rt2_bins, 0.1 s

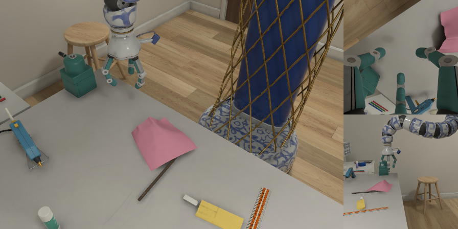R 681 -164 105, 0 -2 -100, 86 51 -1, 65, tips 0 -41 147, 35 20 146, -35 20 146. Camera 1129 370 618, -56 -46 -69, -64 77 1

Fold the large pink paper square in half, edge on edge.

0 129 135 126 127 127 139 149 128 131 128 125 127 128 131 127 128
